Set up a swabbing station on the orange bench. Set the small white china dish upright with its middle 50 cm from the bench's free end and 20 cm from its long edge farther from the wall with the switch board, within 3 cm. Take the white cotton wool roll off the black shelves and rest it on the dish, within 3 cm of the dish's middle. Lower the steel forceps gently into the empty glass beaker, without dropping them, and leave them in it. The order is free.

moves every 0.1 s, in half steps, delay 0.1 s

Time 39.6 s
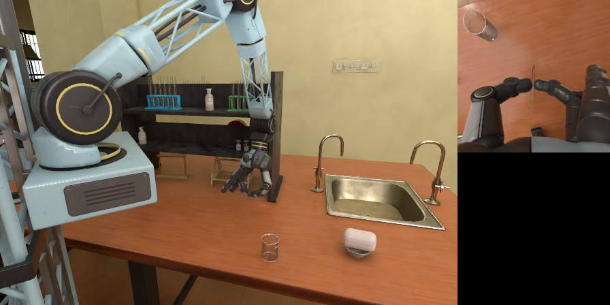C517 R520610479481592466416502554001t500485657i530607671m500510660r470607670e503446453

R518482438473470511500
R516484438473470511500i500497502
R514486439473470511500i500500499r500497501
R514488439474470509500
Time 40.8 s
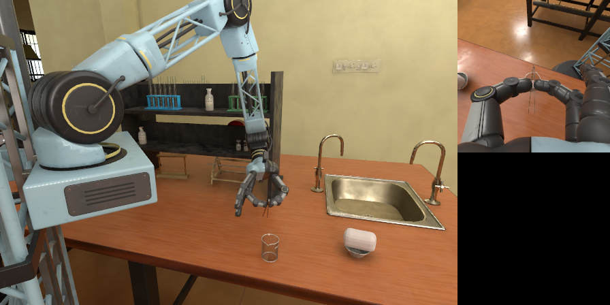C517 R530602442510557419401503490001t500485657i530596676m500510660r470595676e497454467

R510498445472468497500
R510498449474470495500
R509496453476474496500
R507498465482480497500
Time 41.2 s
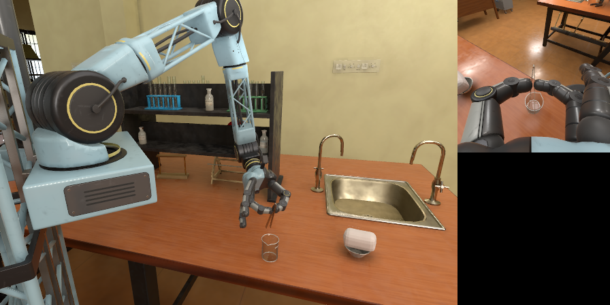C517 R532601432526543414404502472001t500485657i530595676m500510660r470595676e492459473

R503500476488486498500
R501500486492492499500
hold
hold
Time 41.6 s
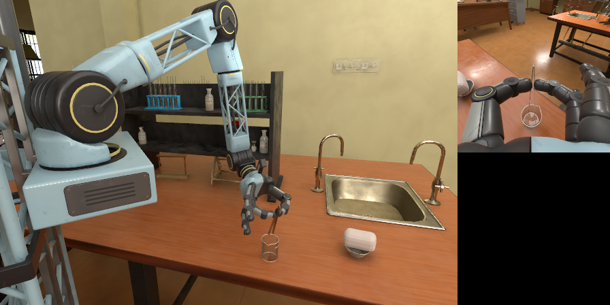C517 R533600426536534413408500461001t500485657i530595676m500510660r470595676e489463478

hold
R500516498
R499532496
R498542498
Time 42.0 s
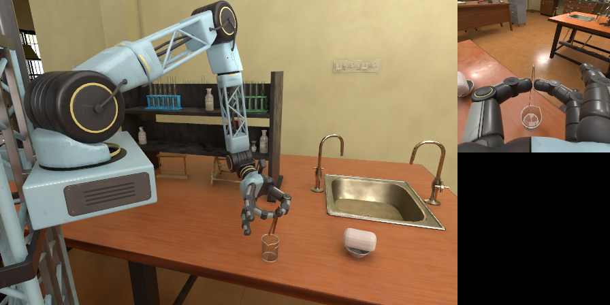C517 R533602426536534413408500461001t500485657i530595676m500510660r470595676e490466479

R497544504
R497548507
R496548509
R497544507
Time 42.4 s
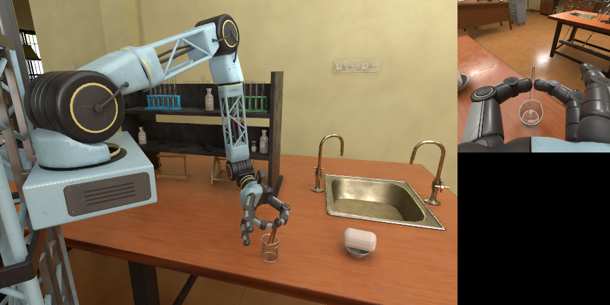C517 R533612427536534413408500461001t500485657i530595676m500510660r470595676e491475482

R497538506
R497528504
R497520504
R499512504
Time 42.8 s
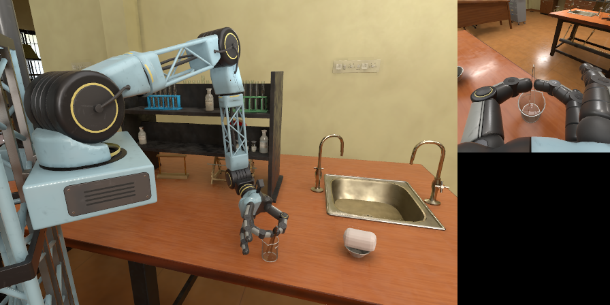C517 R532619428536534413408500461001t500485657i530595676m500510660r470595676e492481484

R500510502
hold
hold
R500500500
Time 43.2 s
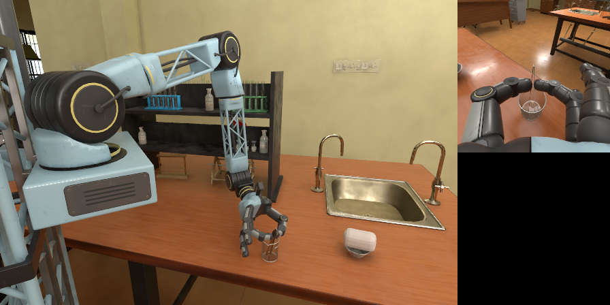C517 R532621429537534413408500461001t500485657i530595676m500510660r470595676e492483484

hold
Rt500503499m500494497
Rt500501500m500498499
R498498502t500499500m500501500
hold
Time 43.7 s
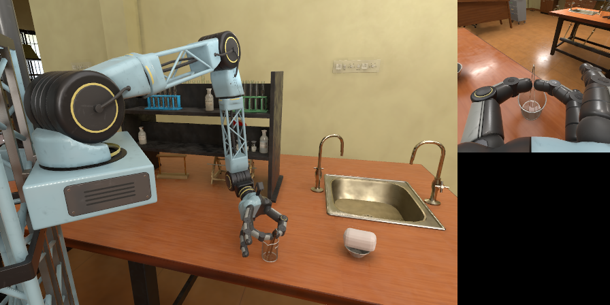C517 R532621429537534413408500461002t500485658i530595676m500510660r470595676e492483484

R497498504m500501500
R499498504t500499499
R499494508t500497499i500502499m500503499r500502499
R493488513t500492500i500511494m500508500r500511495
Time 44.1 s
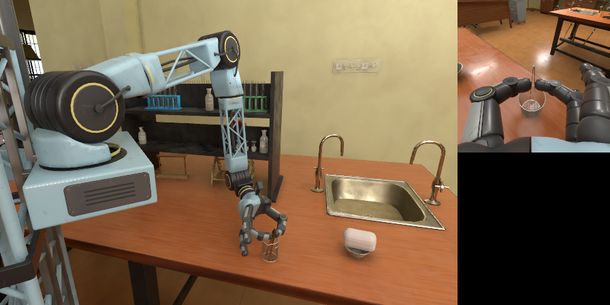C517 R532621430537534413408500461005t500484658i530595676m500512660r470595676e492482484

R490478522t500490501i500517491m500511500r500516491
R488466532t500488502i500519488m500512500r500521488
R487452536t500488501i500516489m500512500r500519487
R485438534t500488502i500512490m500512500r500513490
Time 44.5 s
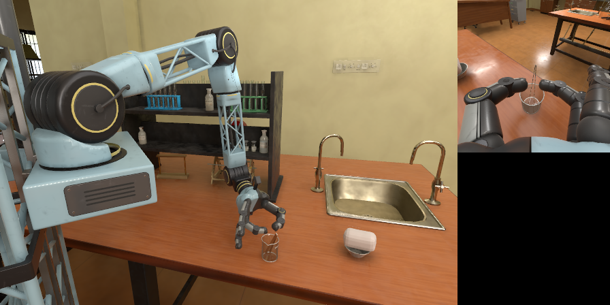C517 R530615435537534413408500461026t500474658i530613667m500523660r470614666e488476484

R486426530t500490502i500509493m500511501r500507494
R489424524t500494501i500506495r500504496
R492432521m500504501
R495448515
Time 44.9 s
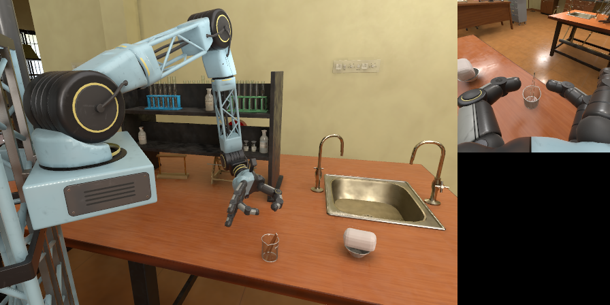C517 R527600441537535414408500461048t500463660i530624658m500535661r470623658e484462481

R496464509r500501499
R497482504
hold
hold
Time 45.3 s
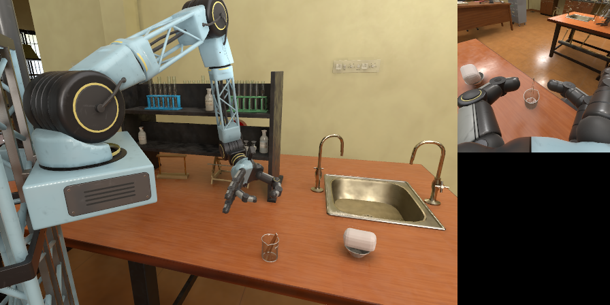C517 R526594443537535414408500461050t500463660i530624657m500535661r470624657e482458480

R502500500
hold
hold
hold
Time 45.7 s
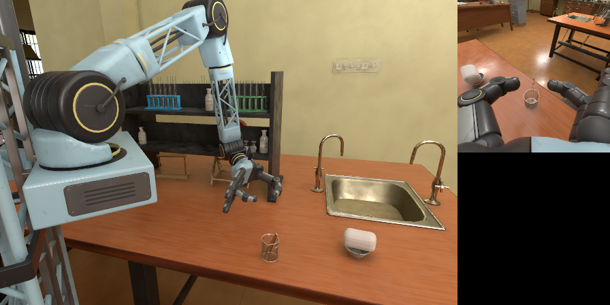C517 R526594443536534413408500461049t500463660i530624657m500535661r470624657e482459480

hold
hold
hold
hold
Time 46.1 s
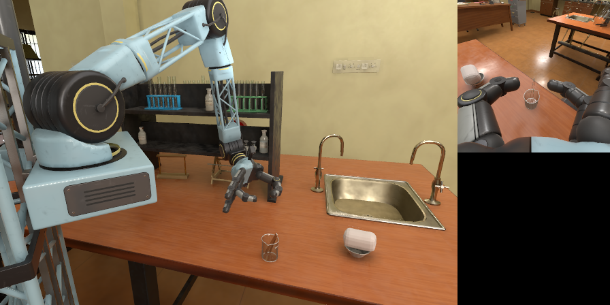C517 R526594443536534413408500461049t500463660i530624657m500535661r470624657e482459480

hold
hold
hold
hold
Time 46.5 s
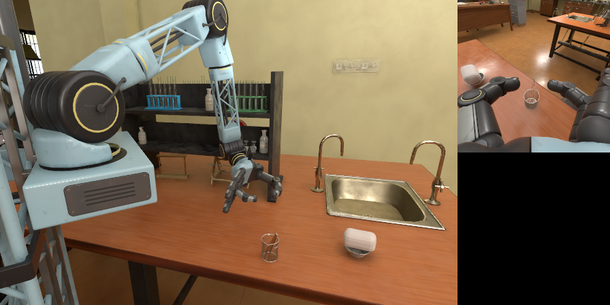C517 R526594443536534413408500461049t500463660i530624657m500535661r470624657e482459480

done
